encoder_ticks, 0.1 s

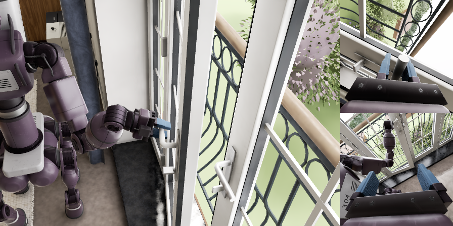R joints 50 59 0 143 -85 55 18, 468 -112 1179, 24 93 -28, 92 -30 -24, 94. L joints 53 18 38 108 -49 -81 -57, 625 606 1082, 25 92 -31, -9 34 94, 28. Torso joints 167. Camera 1401 382 1862, -72 22 -66, 27 96 2
2618,2723,2045,3680,1083,2675,2252,94,2653,2258,2478,3278,1496,1130,1397,28,167

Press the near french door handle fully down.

2618,2723,2045,3680,1083,2676,2252,94,2665,2287,2457,3270,1480,1082,1312,28,167
